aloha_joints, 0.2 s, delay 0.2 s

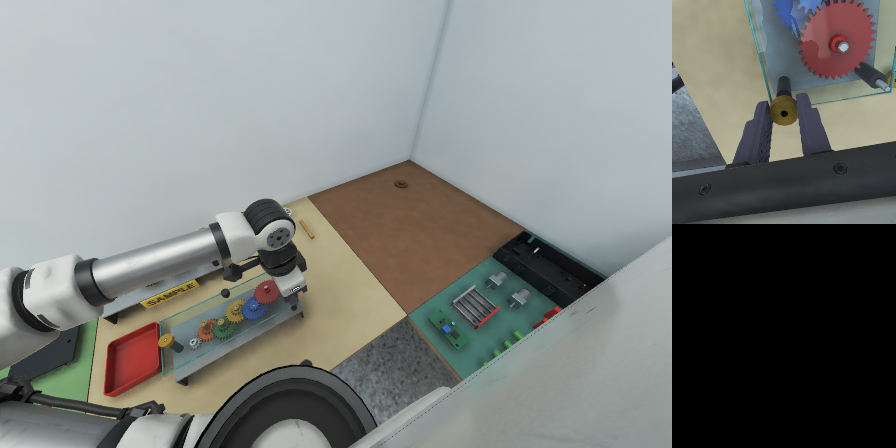R joints -65 105 81 145 74 82 2, 513 -49 119, 0 0 -100, 99 15 0, 24. Torso joints 559. Base. Camera 243 -35 593, 64 -31 -71, -43 -90 0
[-1.133, 1.840, 1.415, 2.528, 1.290, 1.438, 0.027, 0.22, 0.559, 0.000, 0.000, 0.000]

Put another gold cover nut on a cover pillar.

[-1.131, 1.832, 1.442, 2.534, 1.317, 1.426, 0.022, 0.00, 0.559, 0.000, 0.000, 0.000]
